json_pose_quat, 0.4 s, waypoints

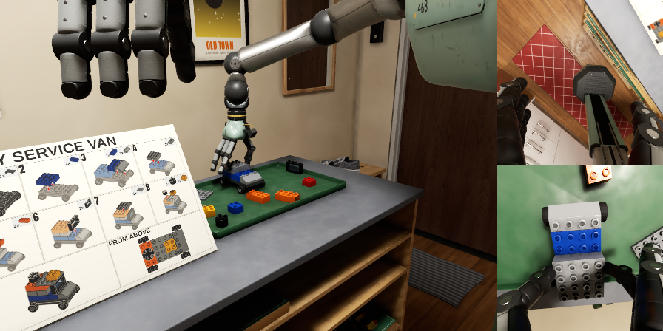R 495 -570 78, 3 2 -100, 70 71 3, 56, tips 0 -39 144, 23 84 143, 0 35 146, -23 79 145. L 438 209 395, 0 0 -100, 0 -100 0, 126, tips 0 76 145, 23 -74 147, 0 -74 147, -23 -74 147. Base. Camera 339 474 397, 11 -95 -29, -99 -10 -4
{"right": {"position": [0.495, -0.570, 0.078], "rotation": [0.009, 0.381, 0.925, 0.014], "gripper": 0.056, "thumb": [0.000, -0.039, 0.144], "index": [0.023, 0.084, 0.143], "middle": [0.000, 0.035, 0.146], "ring": [-0.023, 0.079, 0.145]}, "left": {"position": [0.438, 0.209, 0.395], "rotation": [0.002, -1.000, 0.000, 0.000], "gripper": 0.126, "thumb": [0.000, 0.076, 0.145], "index": [0.023, -0.074, 0.147], "middle": [0.000, -0.074, 0.147], "ring": [-0.023, -0.074, 0.147]}, "base": [0.000, 0.000, 0.000]}

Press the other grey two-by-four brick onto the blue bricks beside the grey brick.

{"right": {"position": [0.494, -0.570, 0.076], "rotation": [0.006, 0.380, 0.925, 0.014], "gripper": 0.042, "thumb": [0.000, -0.024, 0.141], "index": [0.023, 0.086, 0.141], "middle": [0.000, 0.013, 0.140]}, "left": {"position": [0.438, 0.208, 0.395], "rotation": [0.003, -1.000, 0.000, 0.000]}}
